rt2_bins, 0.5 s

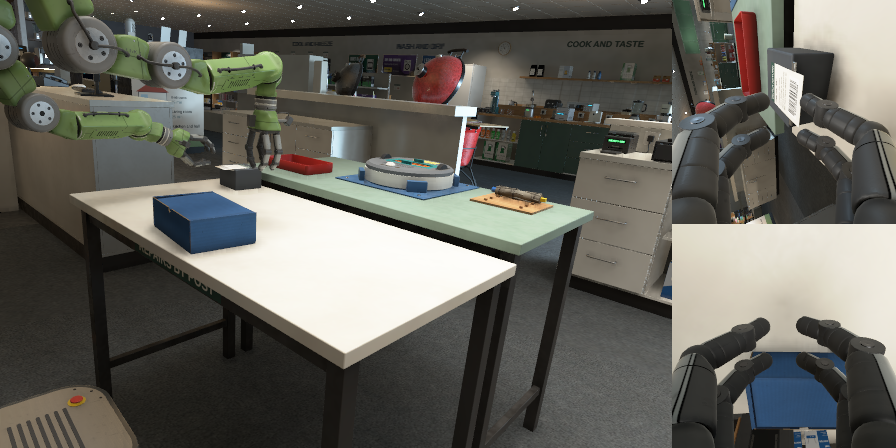R 614 -106 163, -3 0 -100, 0 -100 0, 22, tips 18 -19 146, 18 19 147, -18 19 146, -18 -19 147. L 649 298 124, 91 0 -41, -41 0 -91, 25, tips 18 21 147, 18 -20 146, -18 -21 146, -18 21 146. Base. Camera -114 -1217 389, 65 71 -28, 75 -66 7

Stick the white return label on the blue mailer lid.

0 126 126 129 128 128 128 211 128 128 128 128 128 128 128 128 128 128 128 128 127 126 130 128 128 128 203 128 128 128 128 128 128 128 128 128 128 128 128 132 133 127
